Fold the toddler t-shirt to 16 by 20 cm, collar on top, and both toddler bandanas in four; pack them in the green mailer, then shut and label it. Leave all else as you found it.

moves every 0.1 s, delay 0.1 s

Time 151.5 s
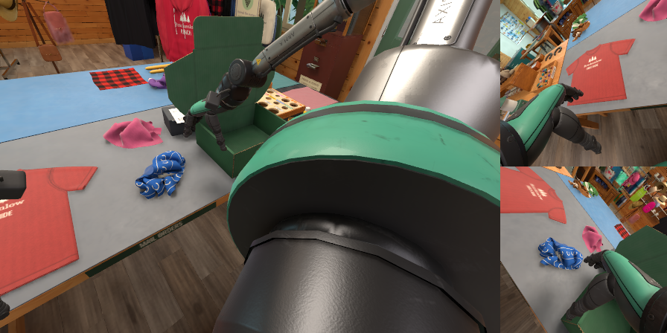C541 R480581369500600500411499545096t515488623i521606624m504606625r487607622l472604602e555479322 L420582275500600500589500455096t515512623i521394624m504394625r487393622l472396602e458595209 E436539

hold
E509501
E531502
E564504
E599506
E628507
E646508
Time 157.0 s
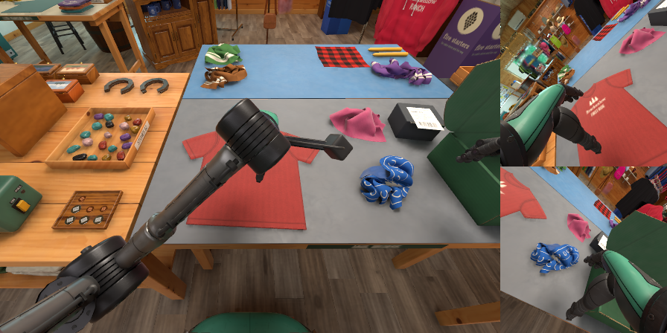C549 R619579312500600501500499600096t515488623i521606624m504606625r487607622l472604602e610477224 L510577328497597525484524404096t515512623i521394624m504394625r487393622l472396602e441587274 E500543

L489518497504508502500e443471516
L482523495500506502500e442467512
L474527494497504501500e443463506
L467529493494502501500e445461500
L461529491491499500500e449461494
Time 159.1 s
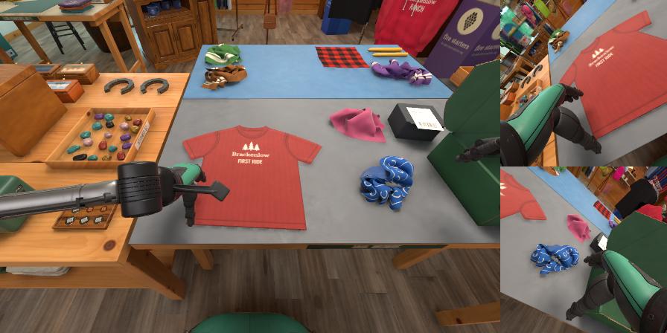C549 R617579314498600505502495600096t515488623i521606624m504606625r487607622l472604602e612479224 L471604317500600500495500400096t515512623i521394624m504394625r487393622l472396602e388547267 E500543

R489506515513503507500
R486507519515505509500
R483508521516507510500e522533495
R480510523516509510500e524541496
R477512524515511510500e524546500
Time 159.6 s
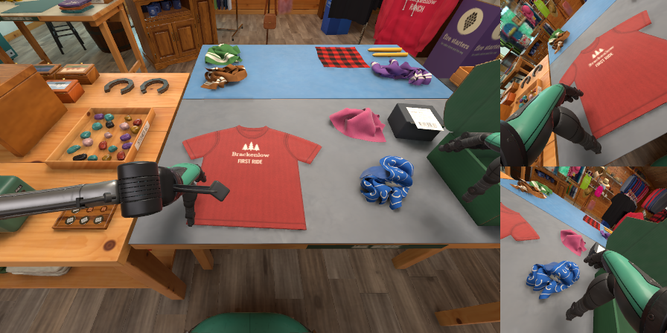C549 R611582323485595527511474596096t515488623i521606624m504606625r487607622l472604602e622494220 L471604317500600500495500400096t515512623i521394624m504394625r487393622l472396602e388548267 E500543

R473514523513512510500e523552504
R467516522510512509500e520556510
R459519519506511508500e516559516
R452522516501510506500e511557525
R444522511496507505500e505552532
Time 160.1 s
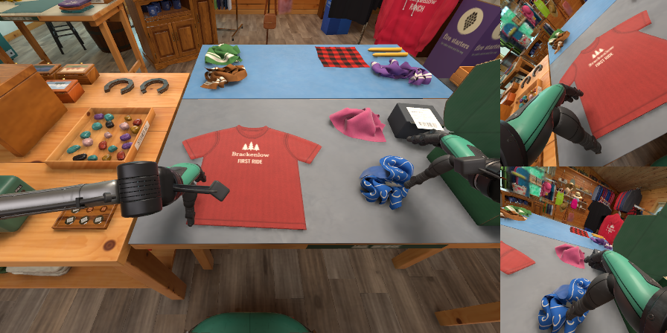C549 R594590335479586547535462586096t515488623i521606624m504606625r487607622l472604602e631521227 L471604317500600500495500400096t515512623i521394624m504394625r487393622l472396602e388547267 E500543

R438523504491504503500e500550537
R433520497489500500500e494545541
R431517490487496497500e489539544
R433513484486492494500e485531545
R438512477484490492500e483526543
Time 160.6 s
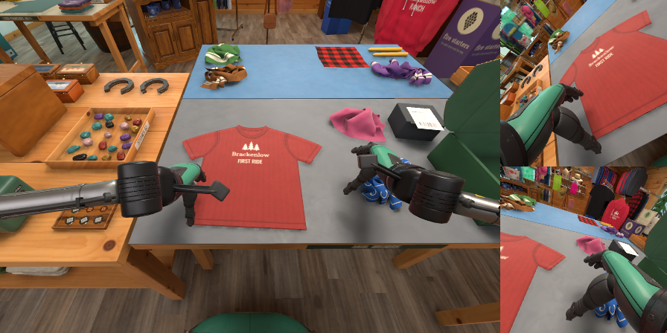C549 R559602333479593529535480591096t515488623i521606624m504606625r487607622l472604602e628543247 L471604317500600500495500400096t515512623i521394624m504394625r487393622l472396602e388548267 E500543

R445507474486488490500e480519542
R453504473487487489500e480513539
R462502474489487489500e482508533
R470500476491487490500e483505527
R479499480493490491500e486503521
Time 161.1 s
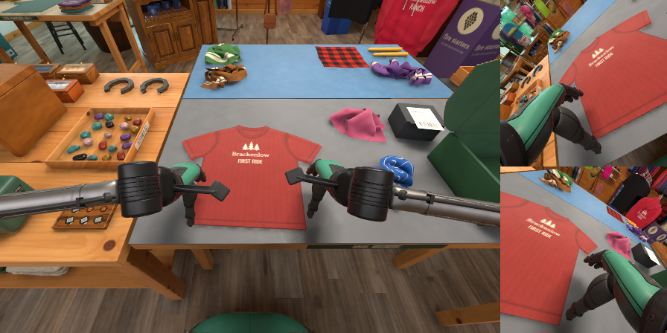C549 R537604319493600505512495599096t515488623i521606624m504606625r487607622l472604602e619549265 L471604317500600500495500400096t515512623i521394624m504394625r487393622l472396602e388547267 E500543

R486499485495492493500e489502516 L500500499
R492499491497495496500e494500509
R497500496
hold
hold
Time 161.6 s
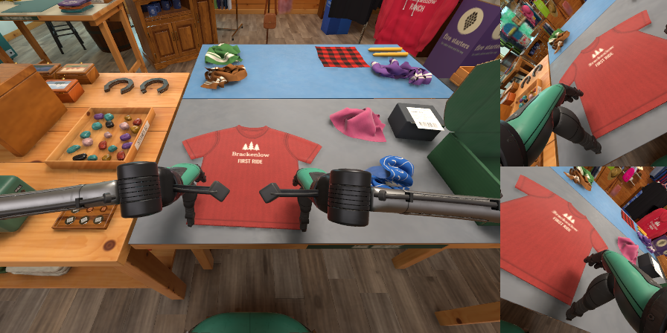C549 R533604314500600500504500600096t515488623i521606624m504606625r487607622l472604602e615550270 L471604317500600500495500400096t515512623i521394624m504394625r487393622l472396602e388547267 E500543

R500500500
hold
Rt500505501i500495501m500495500r500495500l500497502 L500500500t500495501i500505501m500505500r500505500l500503502
R500501500t500510501i500490501m500489500r500489500l500492504 L500501500t500490501i500510501m500511500r500511500l500508504
R500503499t500511501i500488501m500488500r500488500l500491504 L500503500t500489501i500512501m500512500r500512500l500509504
R500504499t500513500i500488500m500488500r500488500l501492504 L499504499t500487500i500512500m500512500r500512500l501508504
R500504499t500512500i500489500m500488500r500488500l501494503 L499504499t500488500i500511500m500512500r500512500l501506503
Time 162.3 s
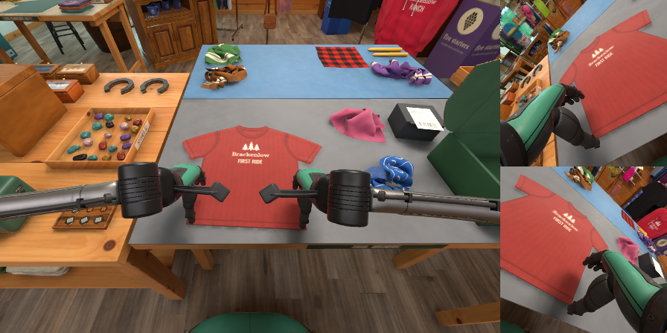C549 R533605314500600500505500600081t515499624i521594626m504595625r488595622l472596606e616550269 L471605317500600500495500400081t515501624i521406626m504405625r488405622l472404606e388548266 E500543

R499504499t500512500i500489500m500488500r500488500l500490502 L499504500t500488500i500511500m500512500r500512500l500510502
R499505498t500512500i500489500m500488500r500488500l500490502 L500505500t500488500i500511500m500512500r500512500l500510502
R500506498t500504500i500499500m500499500r500495500l500492500 L500505500t500495500i500501500m500501500r500505500l500508500
R501506499t501517498i500493499m500497499r500496500l500494500 L500506499t501482498i500508499m500503499r500504500l500506500
R500506499t500501500i500496500m500496500r500497500l500498500 L499506499t500499500i500504500m500504500r500503500l500502500
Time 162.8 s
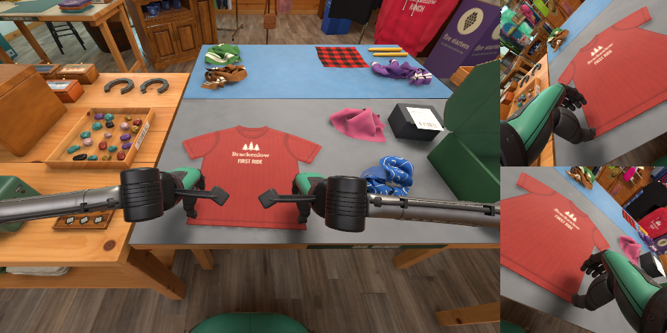C549 R533608314500600500504500600052t515514624i521581626m504581625r488579622l473582609e615551269 L471608316500600500495500400051t515485624i521419626m504419625r488421622l473418609e388549266 E500543

R500506499t500502500i500497500m500498500l500497500 L500507499t500495500i500505500m500504500l500503500
R500507499t501515497i500490499m500493499r500499500 L500506500t499505500i500500501m500503500
R500506500t500499500i500499500m500498500 L500506500t500502500i500499500m500501500
R500506500i500502500 L500506500
R500506500 L500507500
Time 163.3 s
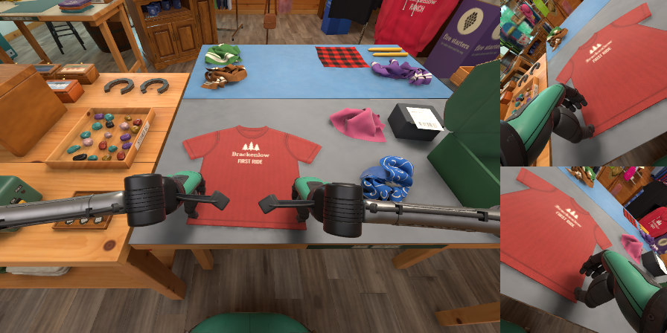C549 R533611313500600500505500600038t515522624i521574625m504575625r488577622l473579609e615553269 L471611316500600500495500400043t515482624i521424626m504424625r488423622l473421609e388550266 E500543

R500506500 L500506500
R500506500m500501500 L500506500t500501500
R500506500 L500505500
R500505500 L500505500
R500504500 L500504500
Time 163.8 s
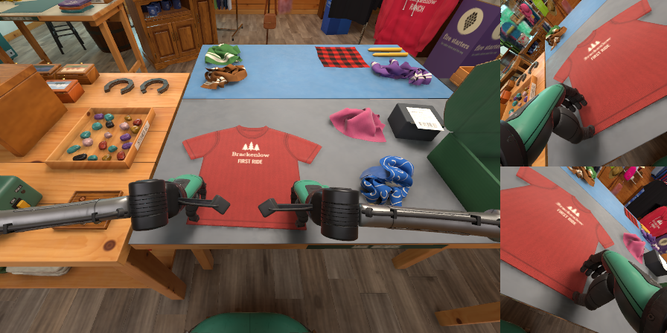C549 R533614314500600500505500600043t515518624i521576625m504576625r488577622l473579609e615554268 L471614316500600500495500400044t515482624i521423625m504424625r488423622l473421609e388551266 E500543

R499504499 L500504500
R499504499 L500503500
L500503500
R500501500
hold
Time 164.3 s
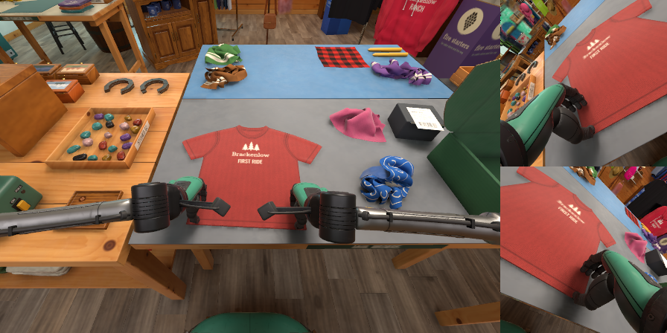C549 R533616313500600500505500600043t515518624i521576625m504576625r488577622l473579609e614555268 L471616316500600500495500400044t515483624i521423625m504424625r488423622l473421609e389552266 E500543

hold
hold
R500501500 L500501499
R500503500 L500503500
R500505500 L500505500
R500505500 L500505500
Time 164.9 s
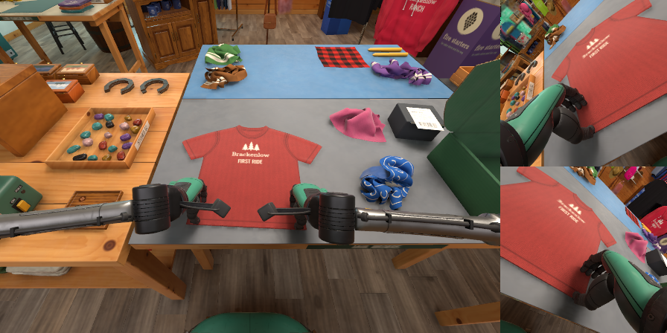C549 R533617314500600500504500600044t515518624i521576625m504576625r488577622l473579609e614555268 L471618316500600500495500400044t515483624i521423625m504424625r488423622l473421609e389553266 E500543

hold
Li500501500
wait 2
R501503500t500505500i500495500m500496500r500495500l500495500 Lt500495500i500505500m500505500r500505500l500505500
L500502500
R501502500m500496500r500495500l500495500 Li500505500m500505500r500505500l500505500
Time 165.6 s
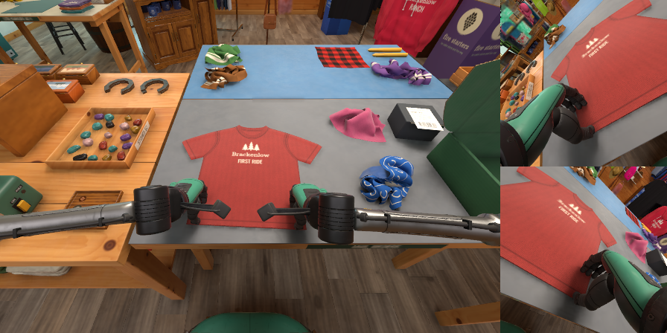C549 R533617314500600500504500600039t515519624i521573625m504573625r488573622l472575609e614555269 L471618316500600500495500400038t515480624i521427625m504427625r488427622l472425609e389553266 E500543

Rt500504500i500496500m500496500r500495500l500495500 Lt500496500i500505500m500505500r500505500l500505500
Rt500504500i500496500m500496500r500495500l500495500 Li500505500m500505500r500505500l500505500
Ri500496500m500496500r500495500l500495500 Lt500496500i500505500m500505500r500505500l500505500
Rt500504500i500495500m500496500r500495500l500495500 Lt501496500i500506500m500505500r500505500l500505500
Rt500504500i500495500m500496500r500495500l500495500 Lt501496500i500506500m500505500r500505500l500505500
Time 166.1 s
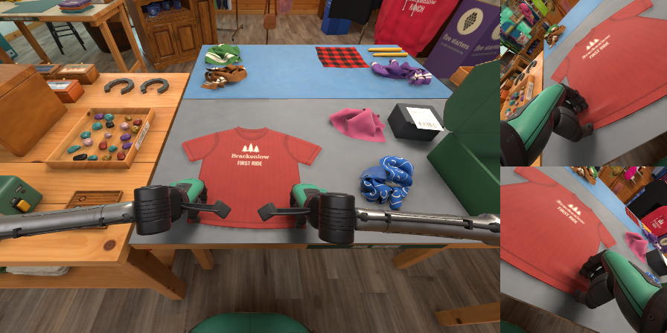C549 R533617314500600500504500600031t515522624i521569625m504568625r488566622l472568609e614555268 L471618316500600500495500400029t514477624i521433626m504433625r488434622l472432609e389553266 E500543

Rt500505500i500495500m500496500r500495500l500495500 Lt500496500i500506500m500505500r500505500l500505500
Rt500505500i500495500m500496500r500495500l500495500 Lt500495500i500506500m500505500r500505500l500505500
Rt500505500i500495500m500496501r500495500l500495500 Lt500495500i500506500m500505500r500505500l500505500
Rt501505500i500495500m500496501r500495500l500495500 Lt500495500i500507500m500505500r500505500l500505500
Rt501506500i500494500m500495500r500494500l500495500 Lt500495500i500507499m500505500r500505500l500505500
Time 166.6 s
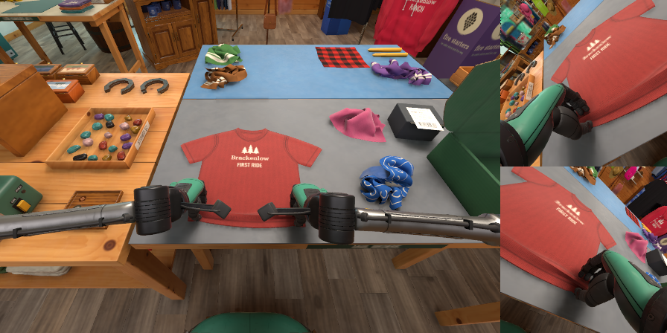C549 R533617314500600500504500600018t515528625i521561626m504562626r488558622l472559609e614555269 L471618317500600501495501400013t515470624i521442626m504442625r488442622l472441609e389553266 E500543

Rt500506500i500494500m500495500r500494500l500495500 Lt500495500i500507499m500505500r500505500l500505500
Rt500506500i500494500m500495500r500494500l500495500 Lt500495500i500507499m500505500r500505500l500505500
Rt500506500i500494500m500495500r500494500l501494500 Lt500494500m500505500r500506500l501506500
Rt500506500i500493500m500495500r500495500l501494500 Lt500494500i500505499m500505500r500506500l501506500
Rt500507500i500493499m500495500 Lt501493500i500505499m500505500
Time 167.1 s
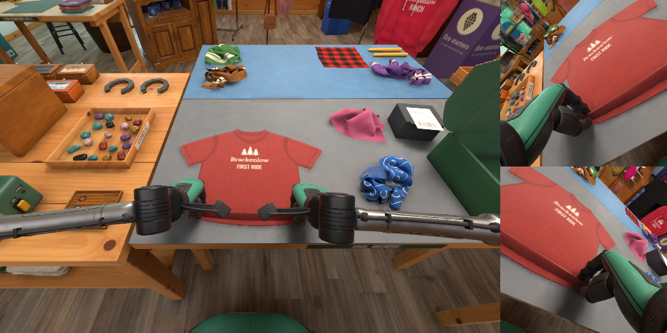C549 R533617314500600500504500600005t515534625i521553626m504555625r488549622l472552609e614555269 L471618316500600500495500400002t514466625i521449626m504448626r488450622l472448609e389553266 E500543

Rt500507499i500494498m500495499 Lt501489497i499506498m500503499
Rt500503499m500494499 Lt503471488i498515493m501508495
Rt501513496i499493497m500497498 Lt506457477i497523488m501513492
Rt503529488i498485493m500494496 Lt507454474i498525487m501514493
Rt506542478i497477489m501490494
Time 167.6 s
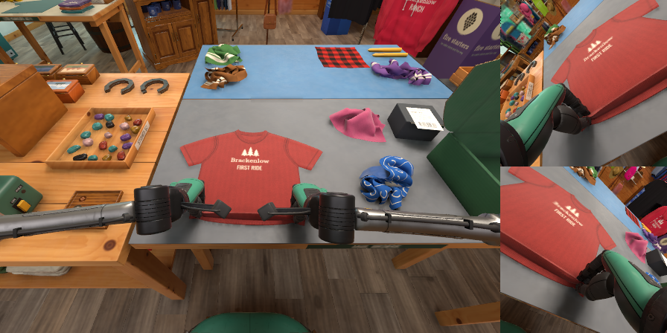C549 R533617314500600500504500600000t515536625i521551626m504551625r488547622l473549609e614555269 L471618316500600500495500400000t514464625i520450625m505450625r488453622l473451609e389553266 E500543

Rt507544474i499474487m501489493
Rm501489494
hold
Rt507542475
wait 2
Rt507543475i497473486m503489495
hold
Rm503489494
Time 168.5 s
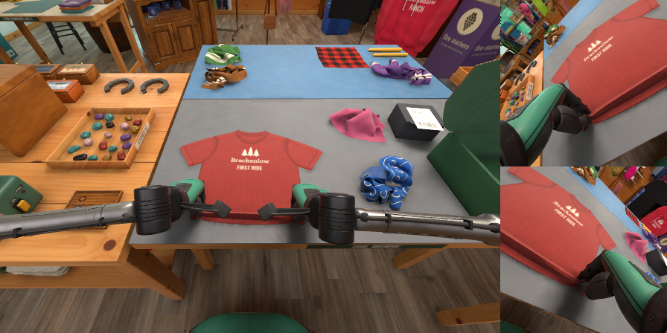C549 R533617314500600500504500600000t514539624i522551626m502549625r488547622l473549609e614555269 L471618316500600500495500400000t515464625i521450626m504451626r488453622l473451609e389553266 E500543

Rt507544475
Rm502488494
hold
Rm499487493
hold
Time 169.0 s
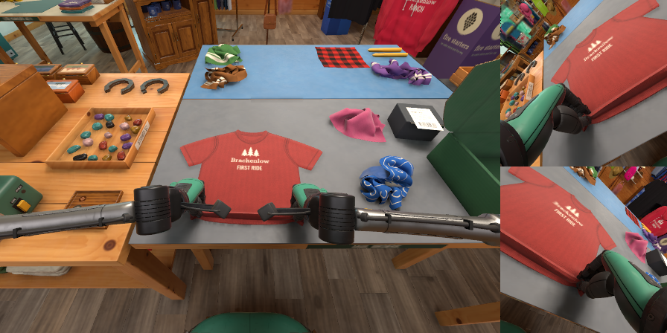C549 R533617314500600500504500600000t515540625i522552626m504550626r488547622l473549609e614555269 L471618316500600500495500400000t515464625i521450626m504451626r488453622l473451609e389553266 E500543

hold
Rm500487493
hold
hold
hold
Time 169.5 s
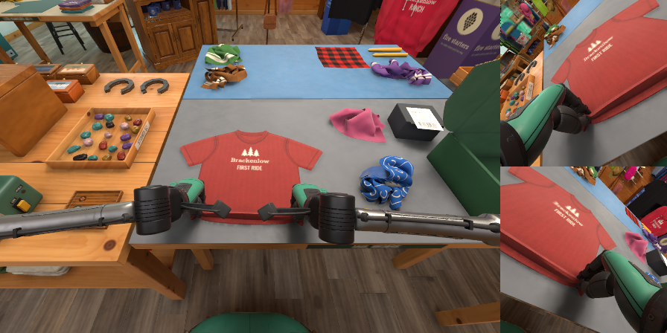C549 R533617314500600500504500600000t515540625i522552626m504550626r488547622l473549609e614555268 L471618316500600500495500400000t515463625i521450626m504452626r488453622l473451609e389553266 E500543

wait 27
R501498501 L499497501
R501492502 L499491502
R500485504 L500485504
R500480505e500490505 L500481504
R500478505 L500478505500499500500e499489505
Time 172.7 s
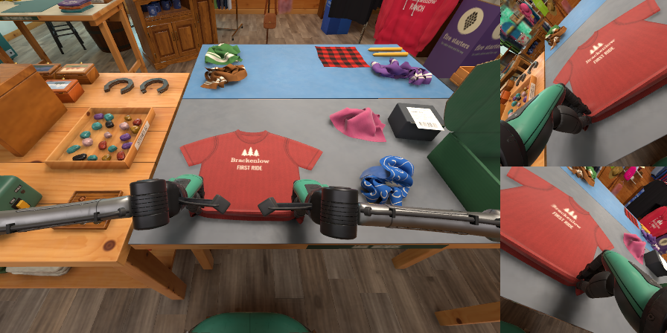C549 R533612314500600500504500600000t515540625i522552626m504550626r488547622l473549609e615553269 L471612317500600500495500400000t515463625i521450626m504452626r488453622l473451609e388551266 E500543

R500477507 L500476506
R500476509 L500475508
R500476510 L500475509
R500476511500499500500 L500476509
R500478511 L501477510500499500500
